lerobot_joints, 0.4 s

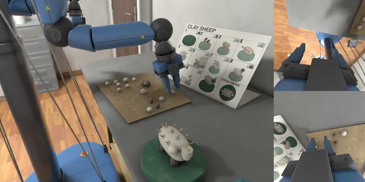R joints 22 -6 101 7 -82 67, 434 -333 106, 26 2 -97, -97 -1 -26, 31. L joints 0 -40 142 0 -106 0, 177 216 201, -7 0 -100, 0 -100 0, 94. Torso joints 831. Base. Camera 59 -916 454, 32 82 -47, 92 -38 -4
{"right_j1.pos": 22.2, "right_j2.pos": -5.5, "right_j3.pos": 100.6, "right_j4.pos": 6.6, "right_j5.pos": -81.8, "right_j6.pos": 67.1, "right_grip.pos": 33, "left_j1.pos": -0.3, "left_j2.pos": -40.2, "left_j3.pos": 142.2, "left_j4.pos": -0.2, "left_j5.pos": -106.0, "left_j6.pos": 0.3, "left_grip.pos": 100, "t1.pos": 831.0, "forward.pos": 0.0, "left.pos": 0.0, "turn_left.pos": 0.0}

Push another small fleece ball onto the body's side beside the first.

{"right_j1.pos": 6.2, "right_j2.pos": 5.3, "right_j3.pos": 85.3, "right_j4.pos": 0.3, "right_j5.pos": -86.4, "right_j6.pos": 86.6, "right_grip.pos": 33, "left_j1.pos": -0.2, "left_j2.pos": -40.2, "left_j3.pos": 142.1, "left_j4.pos": -0.2, "left_j5.pos": -106.0, "left_j6.pos": 0.3, "left_grip.pos": 100, "t1.pos": 831.0, "forward.pos": 0.1, "left.pos": 0.1, "turn_left.pos": 0.0}
